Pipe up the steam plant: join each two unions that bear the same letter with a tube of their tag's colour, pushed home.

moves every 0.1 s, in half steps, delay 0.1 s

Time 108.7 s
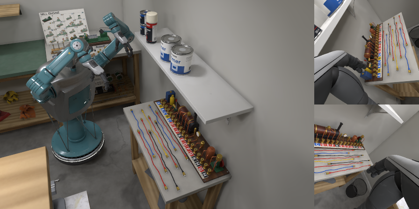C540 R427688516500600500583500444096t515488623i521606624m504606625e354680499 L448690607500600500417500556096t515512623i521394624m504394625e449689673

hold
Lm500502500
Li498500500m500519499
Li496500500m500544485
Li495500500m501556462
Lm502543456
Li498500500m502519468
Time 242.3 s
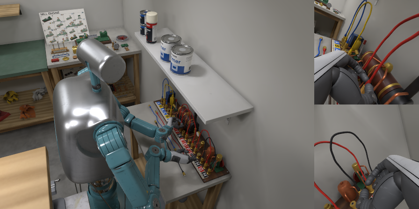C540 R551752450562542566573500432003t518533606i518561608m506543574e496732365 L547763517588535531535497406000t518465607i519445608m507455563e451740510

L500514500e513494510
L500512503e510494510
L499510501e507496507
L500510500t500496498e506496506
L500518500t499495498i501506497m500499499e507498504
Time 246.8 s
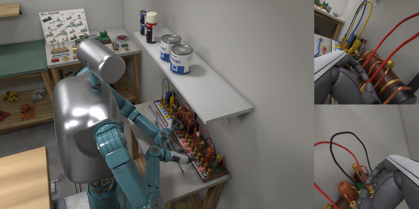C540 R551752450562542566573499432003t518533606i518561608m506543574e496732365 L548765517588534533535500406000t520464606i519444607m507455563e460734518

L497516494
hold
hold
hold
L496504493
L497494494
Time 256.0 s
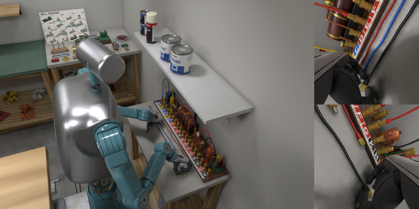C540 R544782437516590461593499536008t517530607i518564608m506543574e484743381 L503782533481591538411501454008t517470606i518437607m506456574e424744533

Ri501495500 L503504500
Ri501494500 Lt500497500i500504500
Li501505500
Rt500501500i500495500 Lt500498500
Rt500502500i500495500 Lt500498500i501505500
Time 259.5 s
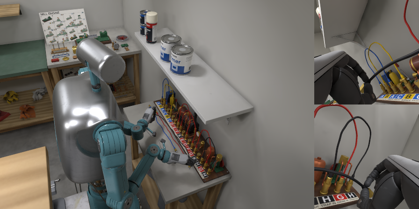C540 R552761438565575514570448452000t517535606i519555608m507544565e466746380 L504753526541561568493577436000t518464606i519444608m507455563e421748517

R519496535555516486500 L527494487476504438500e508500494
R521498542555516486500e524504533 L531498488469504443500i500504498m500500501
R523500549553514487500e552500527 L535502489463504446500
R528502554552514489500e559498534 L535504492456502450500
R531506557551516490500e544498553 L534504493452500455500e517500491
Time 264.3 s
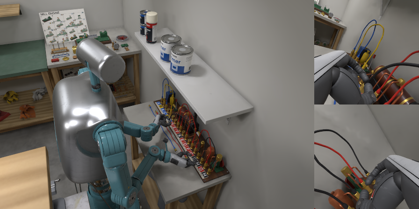C540 R555759447579528555557502418005t517533606i518561608m507544569e470745379 L533756511591531527528501404000t518464606i518444608m507455564e435746508

R500460462482464516500m500499505 L598534469495504490500t500494497i501506497m500500499e609462498
R505470474486474512500m499500502 L582528489496490493500t501493497e603454479
R505480483490484507500m499500502 L557520501497482497500t501493497i502508496e585452465
R501490493494492506500m500500501 L527510504499486499500t501492496i502508495e549470475
Rm500500501 L509504503
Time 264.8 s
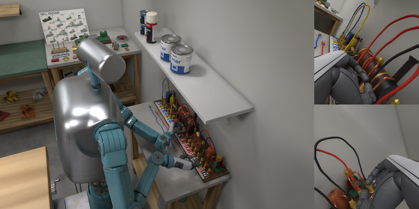C540 R555752441562542566573500432005t517533606i518561608m506544574e476737362 L551762507591526533534497406000t517463606i519444608m507455563e458735503

R500500500500500500500 Lt501493497i501507496
Lt501496499i500505498m500499500
L500502500499500501500t501497499i500504498
L499506501492500500500
L499508501487500499500m500500501e497502509
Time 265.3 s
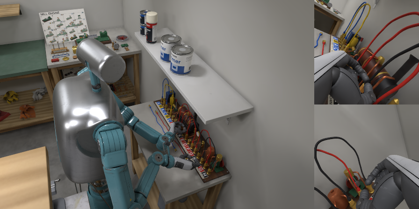C540 R555752441562542566573500432005t517533606i518561608m506543574e476737362 L552763508591527532535494406000t518463606i519444608m507455563e458735503

L497510500490500499500e503498511
L500510500e507496507
L501510501t501496498e507496504
L501512501t501494497i501505497e507496504
L499518501i501506497m500500499e506496503
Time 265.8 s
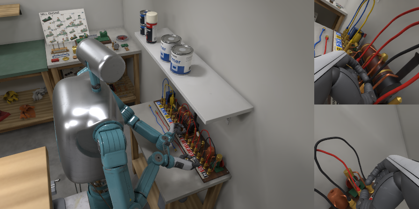C540 R555752441562542566573500432005t517533606i518561608m506543574e476737362 L551765507591527531535490407000t518464606i519444608m507455564e459735505

L499528501t501493497e507496498
L497538500t500492496i500507496e506496494
L496546499i501508495e504498490
L497546497i501508496e503500489
L504504501500500500500
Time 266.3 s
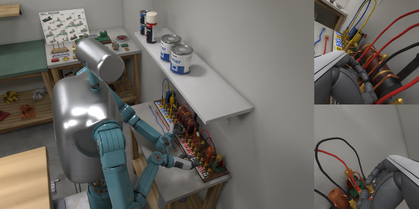C540 R555752441562542566573500432005t517533606i518561608m506543574e476737362 L551767508591526531535491407000t519463605i520444607m507455563e461733505

hold
hold
hold
hold
hold
L504492501
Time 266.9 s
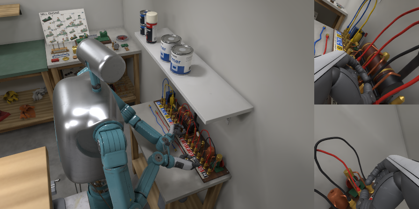C540 R555752441562542566573500432005t517533606i518561608m506543574e476737362 L551766508591525532535490407000t516463606i519444608m507455563e461734505

L504490501
Le506492506
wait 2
L503492500t504491496
Rt500497500i499503500 Lt503494497i501506497
L503494500t501498499i500502499
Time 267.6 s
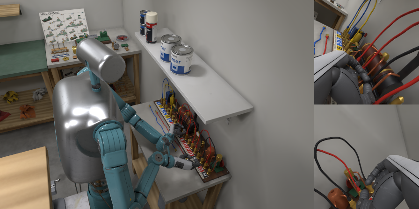C540 R555752441562542566573500432005t517533606i518561608m506543574e476737362 L551766508591525532535490407000t516463606i519445608m507455563e461733506

L503496500t500501500i500499500
Lt500502500e507496507
Lt500502500i500498500
Lt500503500i500497499
R500500500499500499500 L501498501t501504501
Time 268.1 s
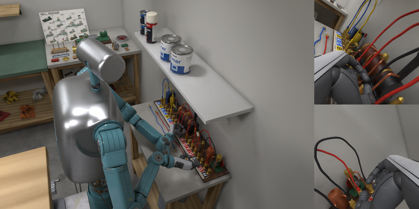C540 R555752441562542566573500432009t517530606i518564608m506544574e476737362 L551766508591525532535491407001t515465606i519443608m507455563e462733507

R499502499494502492500 L493496499t501504500i500496500
R498506496488502483500 L482494496e496504521
R496508493481506474500 L463494495501502501500t500501500m500500501e491506536
R493508493471510467500 L450498497506504506500t500499501i499499501m500501505e476516540
R487506496461516466500 L442502506519512515500t501499501m500501506e453526547
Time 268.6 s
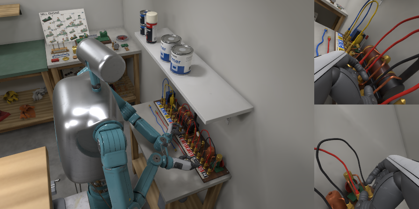C540 R555753440570540559570481431009t517530606i518564608m506544574e473739364 L546765507592525531534492406006t516468606i519439608m507455563e459735513

R486504498454522473500 L440502517532520525500i499500500m500500506e439530555
R483498500449526484500 L440500526535520533500t501499500m500500506e439522561
R483498503448528497500 L443500531532518539500m500501505e447514562
R487498502448528511500 L450500535530516544500m500501504e448510555
R490500502450526524500 L456500535525514546500e446510543
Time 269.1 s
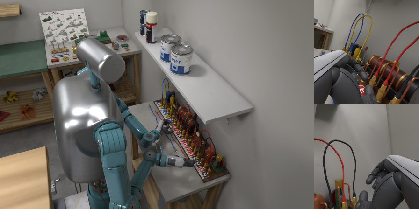C540 R551754438585548523550442436009t517530606i518564608m506544574e470745377 L530766513587543525516524404004t517467606i518439608m507456573e444740529

R493504499454522534500 L464500535521514548500e444510533
R498506496457518539500 L468500533520516549500e451506528
R504512493460510548500 L474502530518520553500e458502527
R508516491463504551500 L480502527517522555500e467500521
R510520487465496552500 L484502523516524553500e475498518
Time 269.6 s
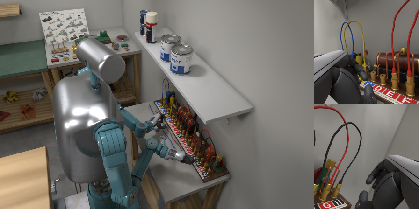C540 R550757436563576486563439453009t517530606i518564608m506544574e472747390 L520767521563574524485542410004t517467606i518439608m507457574e432741537

R514522485467490552500 L486502520516526553500e482498513
R515526484472482550500 L492504517514528555500e489500506
R515528484474476547500 L495506514514530555500e491504495
R517526483477470544500e519494488 L496506510514532552500e494508483
R515528484478466540500e510496490 L497506509516534551500e499508477
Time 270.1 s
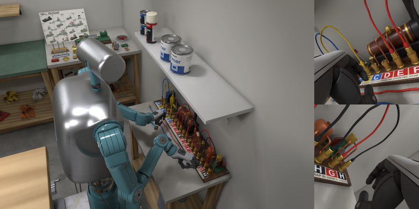C540 R552764431528591469591464479009t517530606i518564608m506544574e479745390 L516769526527593524444535425004t517467606i518439608m507457574e428742537

R514526485480460536500e515494478 L499506507516534551500e506510473
R512524487483456533500 L500508503514536549500e512510467
R510520490485454527500 L503508500514534546500e516508466
R506518494488454522500 L503508500514532541500e519504471
R503512497492460514500e505492472 L503506500511526532500e521498487
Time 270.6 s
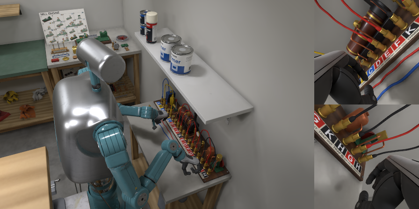C540 R555771427514591461598493520009t517530606i518564608m506544574e484742381 L515771528494594533413511451004t517467606i518439608m507457574e432744529

R501508499495470509500e480506498 L503504500508520524500
R500506500497484506500e476510511 L500502500505510513500
L499502501502504504500
L500500500
R499500499
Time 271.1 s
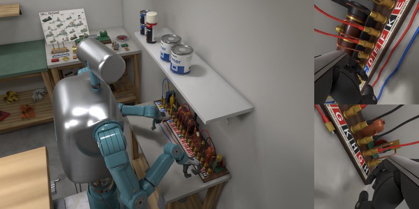C540 R555772427516591461593500538009t517530606i518564608m506544574e481743381 L515772528484591539407500463004t517467606i518439608m507457574e435743529

hold
hold
B500503500
B500513500
B500527500
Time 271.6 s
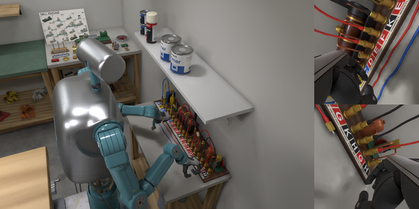C540 R555773428515591461593500537009t517530606i518564608m506544574e480743383 L515771528484591539407500463004t517467606i518439608m507457574e434743531

B500540501
B500549501
B500556500
B501559500
B501558500
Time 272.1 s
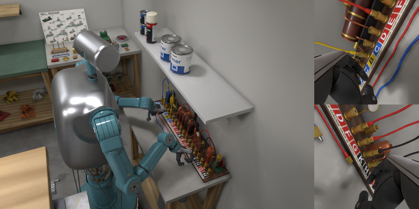C540 R545772452516591461593500537009t517530606i518564608m506544574e470743409 L505771552484591539407500463004t517467606i518439608m507457574e423743557

B500554500
B500548500
B500538500
B500525500
B500511500
